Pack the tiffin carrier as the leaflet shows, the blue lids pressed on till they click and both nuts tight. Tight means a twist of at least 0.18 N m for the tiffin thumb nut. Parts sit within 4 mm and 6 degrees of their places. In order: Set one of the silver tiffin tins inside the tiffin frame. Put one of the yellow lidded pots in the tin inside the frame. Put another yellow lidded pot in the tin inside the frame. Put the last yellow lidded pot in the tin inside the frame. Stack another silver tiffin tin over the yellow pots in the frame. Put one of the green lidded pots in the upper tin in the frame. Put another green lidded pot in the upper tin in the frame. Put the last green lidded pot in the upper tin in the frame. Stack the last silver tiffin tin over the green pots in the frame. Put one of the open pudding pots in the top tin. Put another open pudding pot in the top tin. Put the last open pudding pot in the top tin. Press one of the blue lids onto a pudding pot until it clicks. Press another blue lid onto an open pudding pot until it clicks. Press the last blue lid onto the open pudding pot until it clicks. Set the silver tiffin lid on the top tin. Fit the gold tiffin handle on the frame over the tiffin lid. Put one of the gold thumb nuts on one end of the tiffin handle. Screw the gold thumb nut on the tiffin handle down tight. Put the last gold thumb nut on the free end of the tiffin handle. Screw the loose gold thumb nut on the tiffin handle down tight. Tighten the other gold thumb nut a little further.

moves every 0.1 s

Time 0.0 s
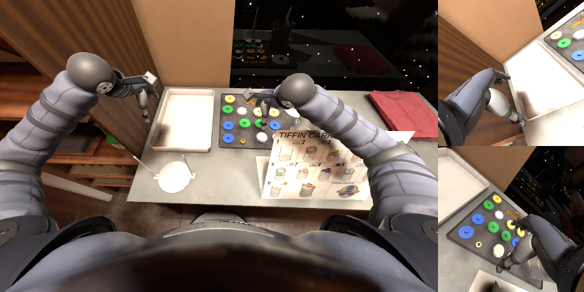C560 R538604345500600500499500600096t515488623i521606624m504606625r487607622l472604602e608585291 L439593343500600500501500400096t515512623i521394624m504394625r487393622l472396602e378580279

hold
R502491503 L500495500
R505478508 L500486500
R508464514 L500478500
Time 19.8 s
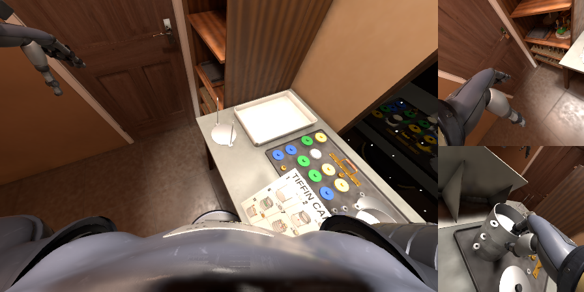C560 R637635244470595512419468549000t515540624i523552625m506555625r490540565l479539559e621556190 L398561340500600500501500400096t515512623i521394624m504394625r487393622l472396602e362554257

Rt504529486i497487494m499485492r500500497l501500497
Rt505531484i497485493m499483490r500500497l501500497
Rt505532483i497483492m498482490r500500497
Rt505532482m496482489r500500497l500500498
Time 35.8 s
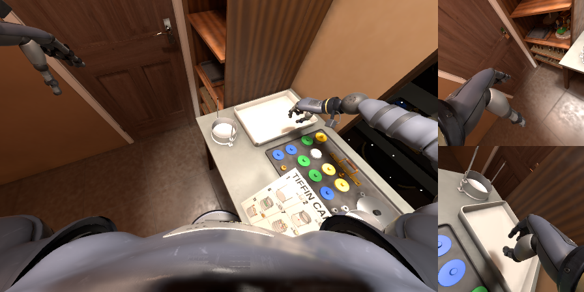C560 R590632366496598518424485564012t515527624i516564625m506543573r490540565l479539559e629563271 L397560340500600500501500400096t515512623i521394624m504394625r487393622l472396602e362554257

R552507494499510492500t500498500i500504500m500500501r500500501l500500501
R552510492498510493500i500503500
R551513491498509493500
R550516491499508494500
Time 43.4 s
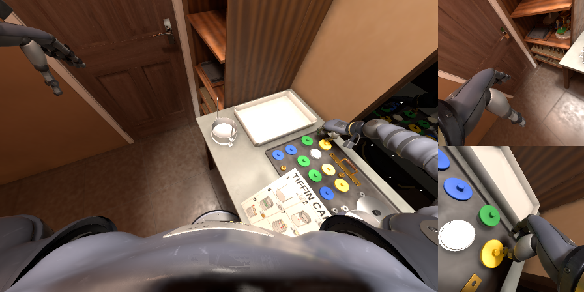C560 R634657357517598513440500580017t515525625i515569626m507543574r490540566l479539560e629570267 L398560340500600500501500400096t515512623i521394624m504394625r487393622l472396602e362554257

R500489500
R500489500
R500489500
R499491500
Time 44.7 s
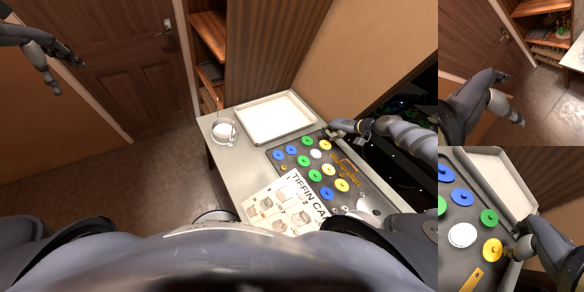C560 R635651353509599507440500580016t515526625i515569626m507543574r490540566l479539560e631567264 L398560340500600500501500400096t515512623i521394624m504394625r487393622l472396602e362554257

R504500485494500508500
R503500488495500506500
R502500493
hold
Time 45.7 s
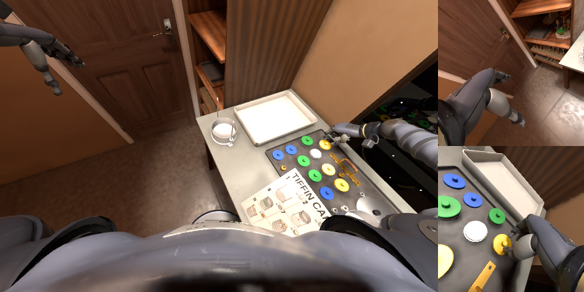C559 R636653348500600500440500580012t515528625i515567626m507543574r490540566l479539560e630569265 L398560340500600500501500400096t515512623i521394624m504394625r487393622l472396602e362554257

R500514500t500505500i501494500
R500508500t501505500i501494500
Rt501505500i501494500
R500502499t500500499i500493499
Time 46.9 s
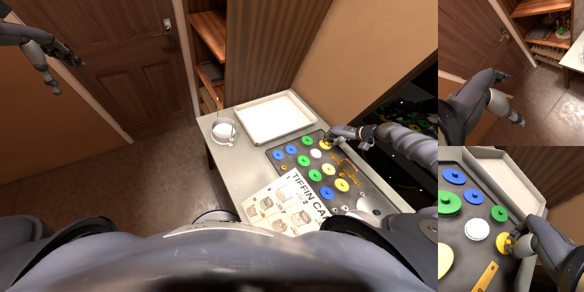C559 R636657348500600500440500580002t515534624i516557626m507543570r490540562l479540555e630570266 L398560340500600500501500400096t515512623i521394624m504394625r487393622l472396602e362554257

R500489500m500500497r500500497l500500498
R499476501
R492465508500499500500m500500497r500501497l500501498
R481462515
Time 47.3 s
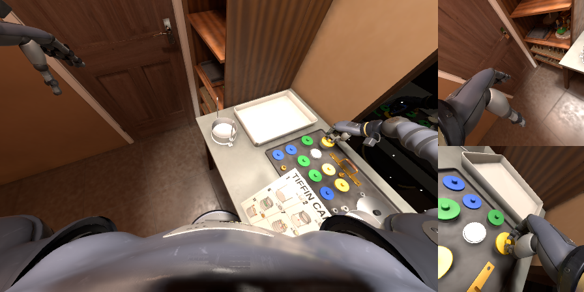C560 R634649349500600500440500580002t514534624i516557626m507544567r490540559l478540553e631566264 L397560340500600500501500400096t515512623i521394624m504394625r487393622l472396602e362554257

R470465523500498501500t502513496m500500497r500501498l500501498
R464471528500498501500
R459476531500497500500
R457480530500497500500m500501498r500501499l500501499e491497523
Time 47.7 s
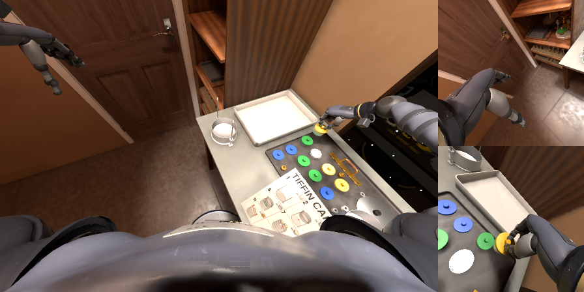C560 R620636360500600500437500578002t515534624i516557626m507544564r490541557l478541551e630563269 L398560340500600500501500400096t515512623i521394624m504394625r487393622l472396602e362554257

R454483528500496500500e490495524
R452485526500496500500
R451487525500496500500r500502499
R450489523500495500500
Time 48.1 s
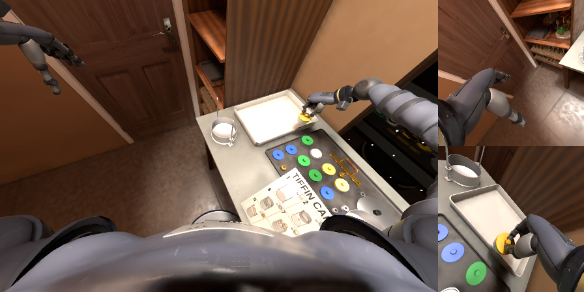C560 R600629372500600500433500574002t515534624i516557626m507545563r490542556l478542551e625562280 L397560340500600500501500400096t515512623i521394624m504394625r487393622l472396602e362554257

R449491520501495500500
R447492517501495500500
R446493513500495500500e482498524
R445494511500494500500e481497523
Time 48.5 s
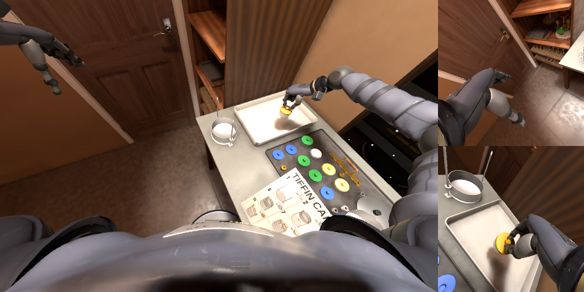C560 R577626379500600500428500569002t515534624i516557626m507545563r490543556l478542551e618562290 L397560340500600500501500400096t515512623i521394624m504394625r487393622l472396602e362554257

R445496508500494500500e480498523
R444498505500495500500e480500521
R444498502501495500500e481500518
R445500499501495500500e480500518
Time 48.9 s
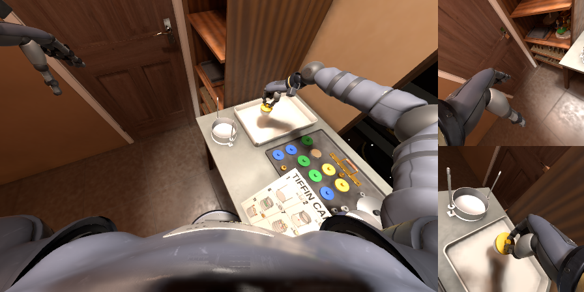C560 R553625382500600500422500563002t515534624i516557626m507545563r490543556l478542551e609562299 L398560340500600500501500400096t515512623i521394624m504394625r487393622l472396602e362554257

R445502496500496500500e478501518
R445505493500496501500e477501518
R446509490500496501500
R448513488500497500500
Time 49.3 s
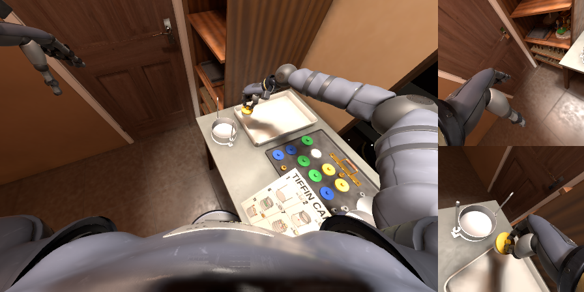C560 R530628379500600500418500558002t515534624i516557626m507545563r490543556l478542551e600563307 L398560340500600500501500400096t515512623i521394624m504394625r487393622l472396602e362554257

R452519487500498500500
R459523488500498500500
R474524491
R488520496
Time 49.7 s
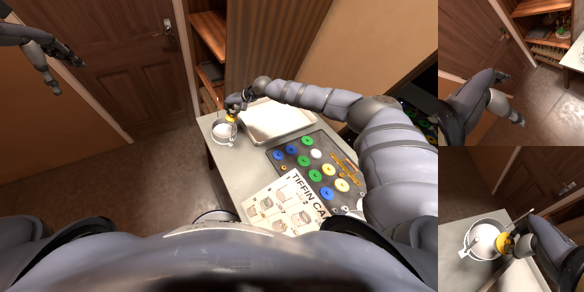C560 R514636374500600500417500555002t515534624i516557626m507545563r490543556l478542551e590567311 L398560340500600500501500400096t515512623i521394624m504394625r487393622l472396602e362554257

R498513499
R500504499
hold
hold
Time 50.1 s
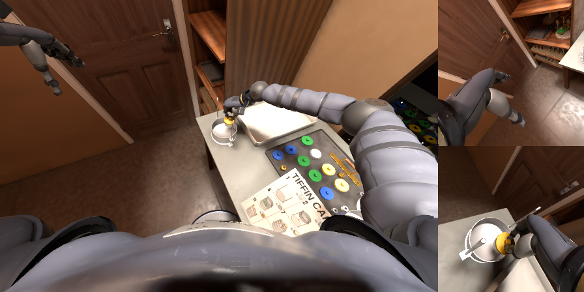C560 R512640374500600500417500556002t515534624i516557626m507545563r490543556l478542551e589569311 L397560340500600500501500400096t515512623i521394624m504394625r487393622l472396602e362554257

hold
hold
hold
R502508501
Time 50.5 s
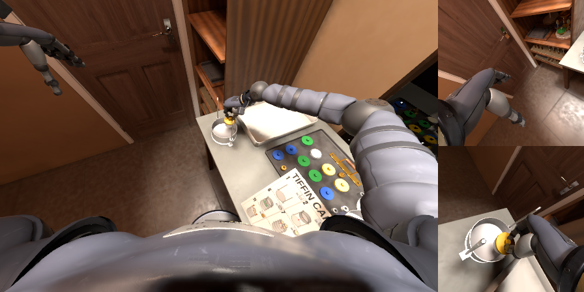C560 R512640374500600500417500556002t515534624i516557626m507545563r490543556l478542551e589569311 L398560340500600500501500400096t515512623i521394624m504394625r487393622l472396602e362554257

R503517502e497506499
R503523501
R501523501
R500523500
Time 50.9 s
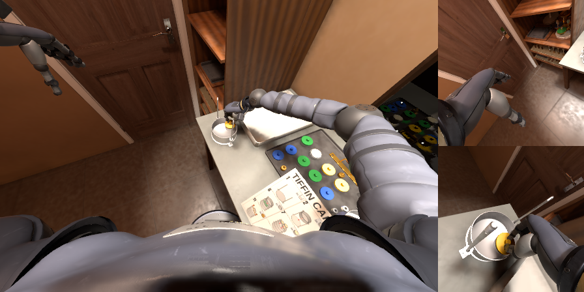C560 R513650374500600499417500555002t515534624i516557626m507545563r490543556l478542551e587573310 L397560340500600500501500400096t515512623i521394624m504394625r487393622l472396602e362554257

R500519500
R500515499
R500510500
R500505500
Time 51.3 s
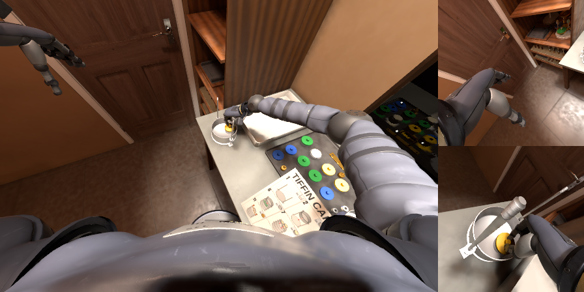C560 R513656374500600500417500556002t515534625i516557626m507545563r490543556l478542551e585578310 L398560340500600500501500400096t515512623i521394624m504394625r487393622l472396602e362554257

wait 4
Rt501506498i501494498
Rt499500500i500499500
Rt500498500i500501500
Rt500497500i500503500
Rt500497500i499504500
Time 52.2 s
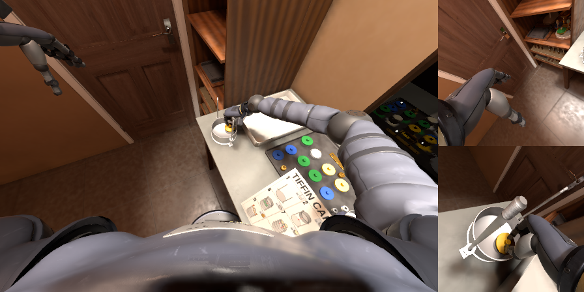C560 R513656374500600500417500555005t514532625i516559626m507545563r490543556l478542551e585578310 L398560340500600500501500400096t515512623i521394624m504394625r487393622l472396602e362554257

Rt500494500i499508500m500500502r500499502l500499501
Rt501496500i499509499m500497504r500497503l501497503
R500499500t501499500i500506499m500499507r500498506l501498505
R500494500t501498500i500505500m500500504r500499504l501499503
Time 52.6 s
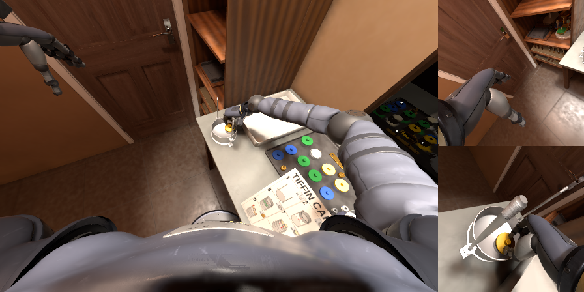C560 R513656374500600500417500555013t515527625i515567625m507543567r490541559l478539553e585578310 L397560340500600500501500400096t515512623i521394624m504394625r487393622l472396602e362554257

R500488500i500501500m500500503r500500503l500501504
R501480500m499500502r500500502l500500504
R503475499i500499500e510484501
R515472500500502500500m500500502r500500502e518480498
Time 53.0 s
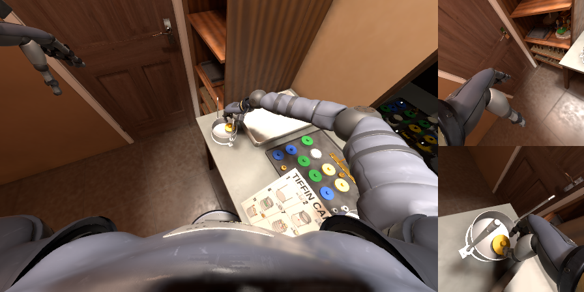C560 R513650374500600500417500556015t515526625i515569625m506543570r490541562l478540558e588573310 L398560340500600500501500400096t515512623i521394624m504394625r487393622l472396602e362554257

R529474500500504500500m500500502r500500502
R542478499500507500500i500499500m500500502l501499501
R549482496500509500500m500500502r500500502
R553487493500511500500m500500502
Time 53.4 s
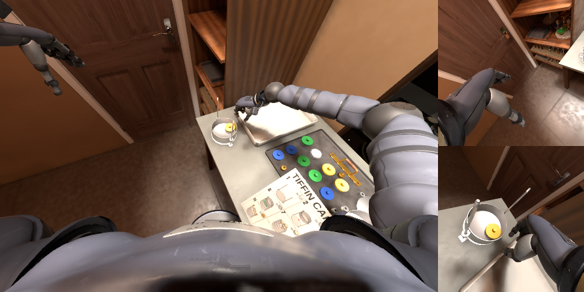C560 R529639374500600500423500563015t515526625i515568625m506543572r490541565l479539560e601567305 L398560340500600500501500400096t515512623i521394624m504394625r487393622l472396602e362554257

R553490491500512500500e536486474
R552492488499514500500m500501502
R551494485499515500500
R551496482499515500500
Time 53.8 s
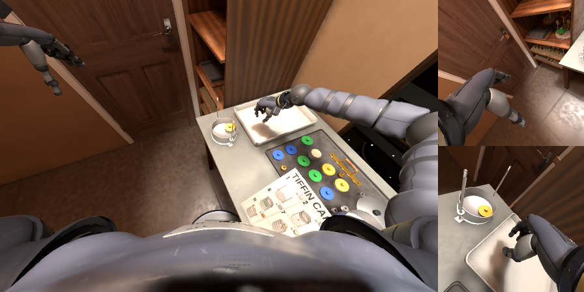C560 R552635369500600500437500578015t515526625i515568625m506543574r490541566l479539560e616562292 L398560340500600500501500400096t515512623i521394624m504394625r487393622l472396602e362554257

R551497480500515500500
R550498477500516500500
R548500475500516500500
R547501474499515500500
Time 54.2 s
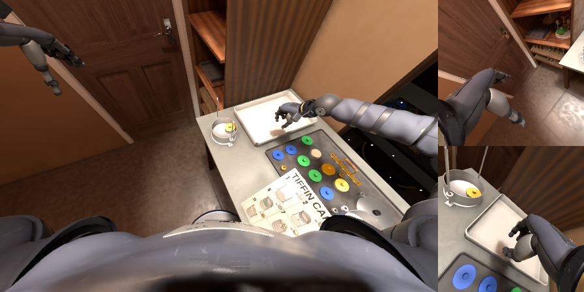C560 R573634359500600501457499590016t515526625i515568625m506543574r490541566l479539560e628559276 L397560340500600500501500400096t515512623i521394624m504394625r487393622l472396602e362554257

R546502472499515500500
R545503470500514500500
R544504468500514500500
R542505466500513499500
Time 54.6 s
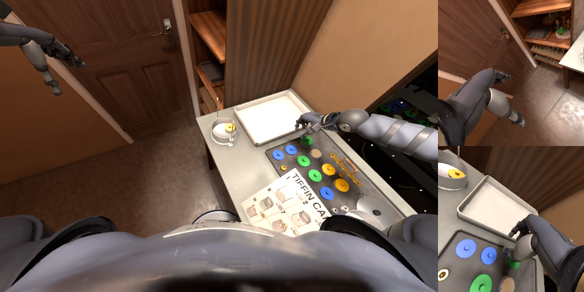C560 R593636347500600500477499597016t515526625i515568625m506543574r490541566l479539560e635556258 L397560340500600500501500400096t515512623i521394624m504394625r487393622l472396602e362554257

R541507465499512500500
R540508464499511500500
R539510464500510500500
R537512462500509500500
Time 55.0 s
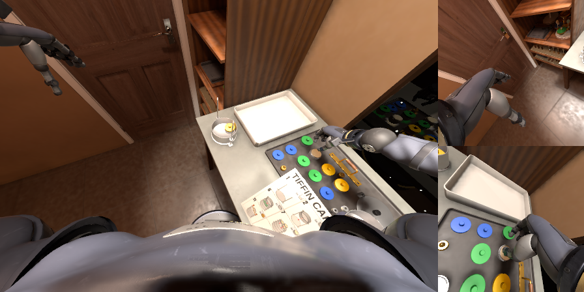C560 R610639332500600500494500600016t515526625i515568625m506543574r490541566l479539560e637551243 L397560340500600500501500400096t515512623i521394624m504394625r487393622l472396602e362554257

R535514462500508500500
R532518464500507500500e500492476
R529520468500506500500e499497482
R519520478e499501491 Le501498500
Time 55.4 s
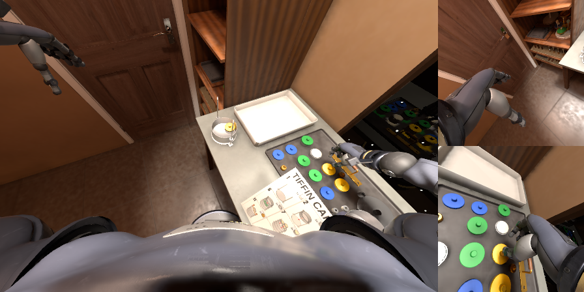C559 R623645318500600500503500600016t515526625i515568625m506543574r490541566l479539560e637546232 L398560340500600500501500400096t515512623i521394624m504394625r487393622l472396602e362554258

R511517488
R504511495499500500500
hold
hold
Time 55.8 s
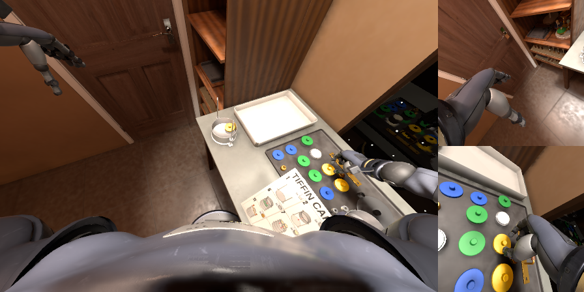C560 R627651313499600500505500600016t515526625i515568625m506543574r490541566l479539560e637547232 L397560340500600500501500400096t515512623i521394624m504394625r487393622l472396602e362554257

hold
hold
hold
R501507502500501499500t500506500i500495500
R502514504501501499500
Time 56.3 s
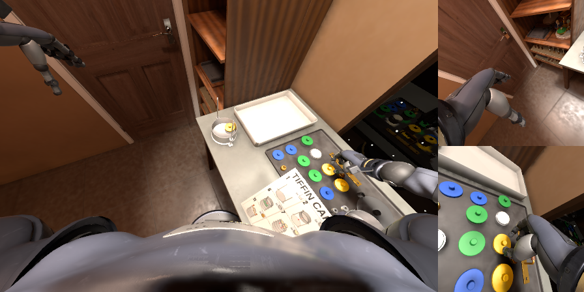C559 R627652313500600500506500600014t515526625i515567625m506543574r490541566l479539560e637548233 L397560340500600500501500400096t515512623i521394624m504394625r487393622l472396602e362554257

R501516504t500506500i500495500
R501513501t499505500i500495500
R500507500t499505500i500495500
R500502500t500500499i501495500
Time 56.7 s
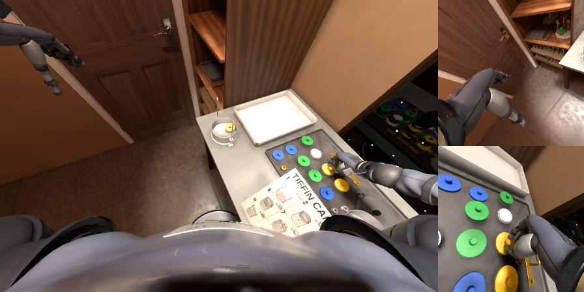C560 R627657314500600501506499600005t515532625i515561626m506544574r490541566l479539560e637550237 L397560340500600500501500400096t515512623i521394624m504394625r487393622l472396602e362554257

Ri501495500
Rt500502499i500498500
Rt501508499i501496499m500500499
Rt501513497i501493497m500500497r500500497l500500498
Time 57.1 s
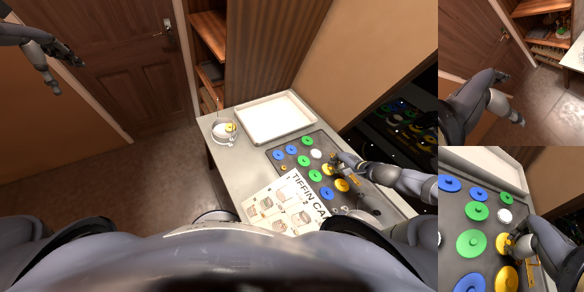C560 R627657314500600501506499600004t515532624i516558626m506544574r490541566l479539560e637551237 L398560340500600500501500400096t515512623i521394624m504394625r487393622l472396602e362554257

Rt502515496i502490496l501500497
Rt501513496m500500497
Ri501488496m500500497r500500497l501500497
Rm500500497
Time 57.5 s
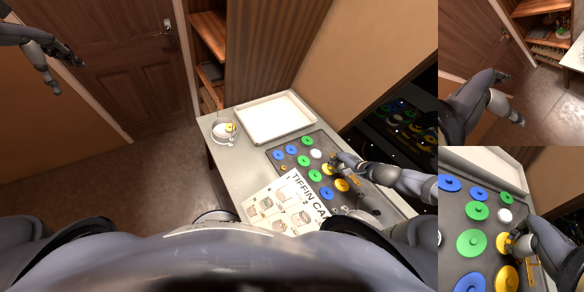C560 R627657314500600501506499600002t515535624i516558625m507544571r491540562l480539557e637551237 L397560340500600500501500400096t515512623i521394624m504394625r487393622l472396602e362554257

R500498500m500500497r499500497l500500497
R500488500
R499477502m500500497r500500497l500500498
R495469511500499500500
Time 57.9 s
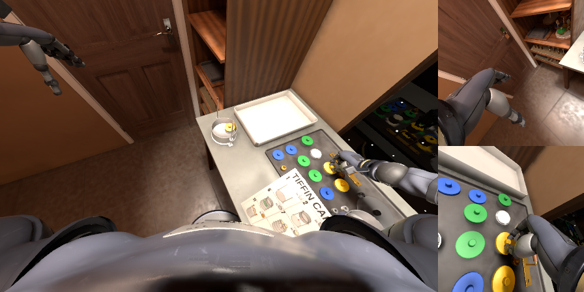C560 R627653314500600501506499600002t515535624i516558625m507544568r490540559l479539554e637549234 L397560340500600500501500400096t515512623i521394624m504394625r487393622l472396602e362554257

R489467523500497500500m500500497r500501498l500501498
R481471536500494500500
R477476544499492500500m500500497r499501499
R475481547499491500500
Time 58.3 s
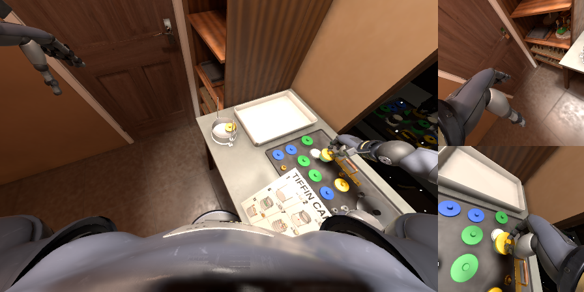C559 R620640328500600500499500600002t515535624i516558625m507544565r490541557l479540552e637549239 L398560340500600500501500400096t515512623i521394624m504394625r487393622l472396602e362554257

R474483547500490500500i502488496m500501498r500501499l500501499
R471485546501489500500
R469486546501488500500
R468487545501486500500r500501499l500501500
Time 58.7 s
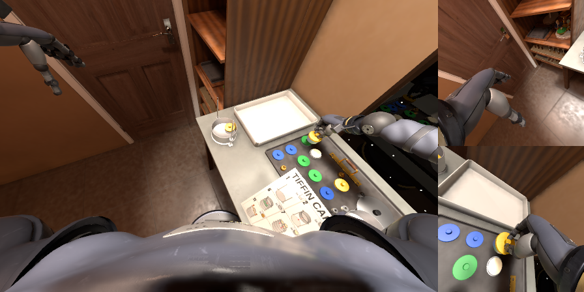C559 R608634348500600500482500598002t515535624i516558626m507545563r490542556l478541551e636555254 L397560340500600500501500400096t515512623i521394624m504394625r487393622l472396602e362554257

R467489544500484500500e488507544
R465490542500483500500
R463490540501481500500
R463491535501481500500
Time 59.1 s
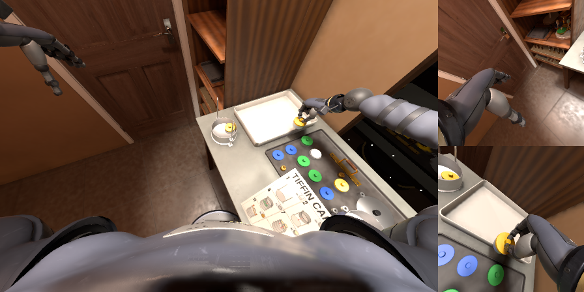C560 R595631364500600500462500592002t515535624i516558626m507545563r490543556l478541551e629558273 L397560340500600500501500400096t515512623i521394624m504394625r487393622l472396602e362554257

R464492531500481500500
R464494527500481500500
R464495523501480500500
R464495519501480500500
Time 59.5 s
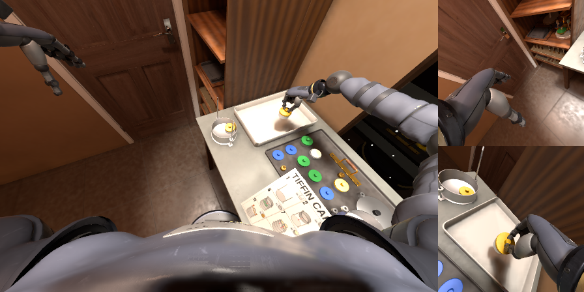C560 R578627378500600500434500575002t515535624i516558626m507545563r490543556l478541551e620562288 L397560340500600500501500400096t515512623i521394624m504394625r487393622l472396602e362554257

R464496516500481500500
R464496513500481500500e474504526
R463497510501481500500e474502525
R462497506501481500500
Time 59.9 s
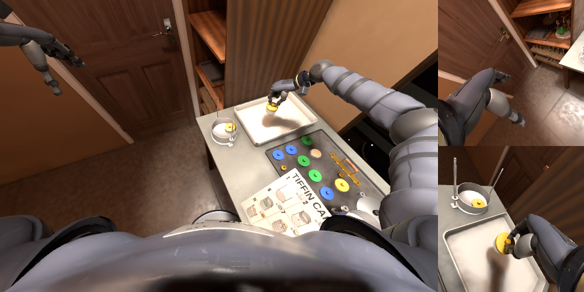C560 R562626384500600500415499553002t515535624i516558626m507545563r490543556l478541551e608564299 L397560340500600500501500400096t515512623i521394624m504394625r487393622l472396602e362554257

R461498502500481500500
R460498499500480500500
R459499495500480500500
R456500491500481500500
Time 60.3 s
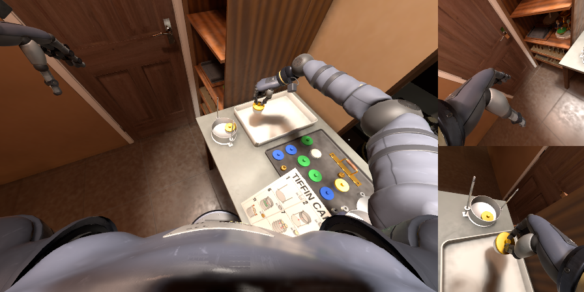C560 R545625384499600500404499526002t515535624i516558626m507545563r490543556l478541551e597567308 L397560340500600500501500400096t515512623i521394624m504394625r487393622l472396602e362554257

R454503487500481499500e476501512
R453505481500482500500e479500511
R452506477500482500500
R452509473500484500500
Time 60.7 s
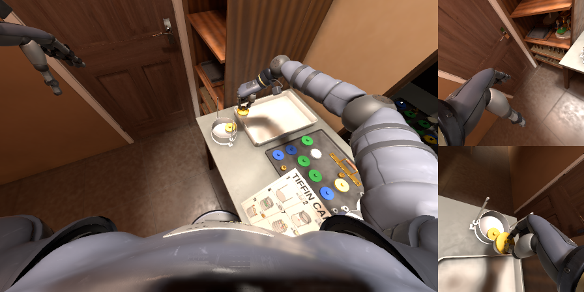C560 R525627376500600500400500499002t515535624i516558626m507545563r490543556l478541551e587568312 L398560340500600500501500400096t515512623i521394624m504394625r487393622l472396602e362554257

R454513470500487500500
R460518470500490500500
R465521472500491500500
R477522481
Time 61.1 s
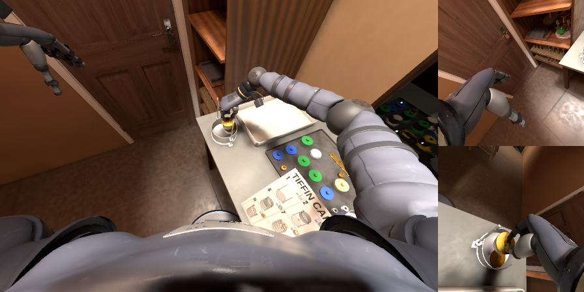C560 R507635364500600500402501482002t515535624i516558626m507545563r490543556l478541551e581573313 L398560340500600500501500400096t515512623i521394624m504394625r487393622l472396602e362554257

R489520490499498501500e493508500
R497512497
hold
R501500500
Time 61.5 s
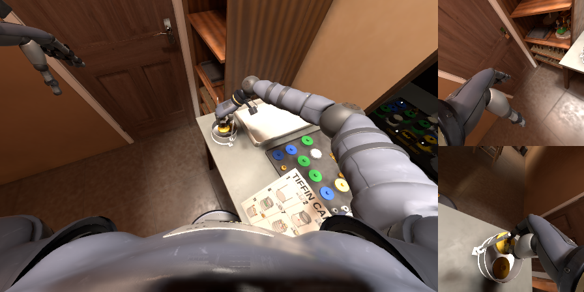C560 R504640361500600499402500480002t515535624i516558626m507545563r490543556l478541551e579575313 L397560340500600500501500400096t515512623i521394624m504394625r487393622l472396602e362554257

hold
hold
hold
hold
R501508500
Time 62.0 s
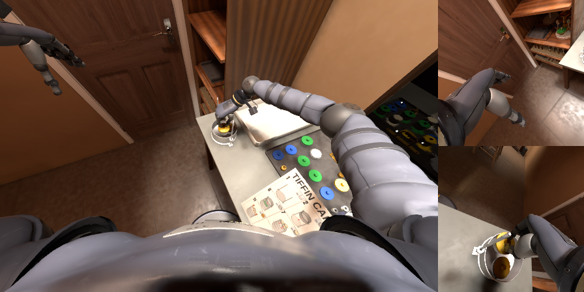C560 R504640361500600499402500480002t515535624i516558626m507545563r490543556l478541551e579575313 L398560340500600500501500400096t515512623i521394624m504394625r487393622l472396602e362554257

R502517500
R501523500
R500524500t501511497
R499523500
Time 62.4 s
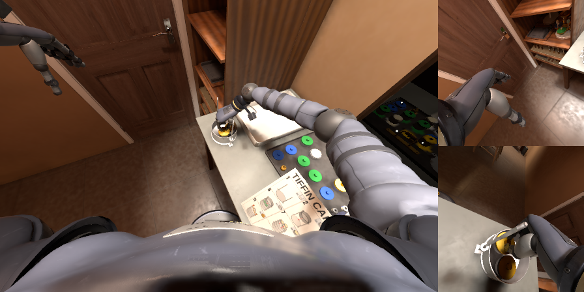C560 R505649361500600499402500480002t515535624i516558626m507545563r490543556l478541551e576580312 L398560340500600500501500400096t515512623i521394624m504394625r487393622l472396602e362554257

R500519500501500500500
R500514500
R500510499
hold
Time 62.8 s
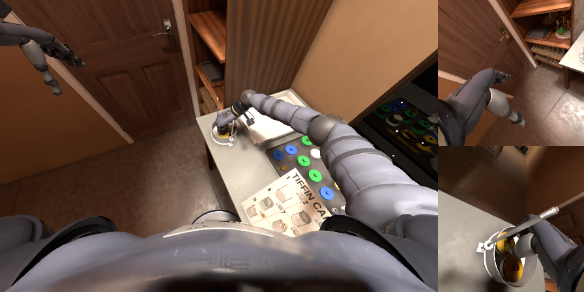C560 R504656361500600500402500480002t515534624i516558625m507545563r490543556l478541551e574583311 L398560340500600500501500400096t515512623i521394624m504394625r487393622l472396602e362554257

hold
R501500500
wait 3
Rt501508498i502491497
R500499500t500503499i500497499
Rt500499500i500501500
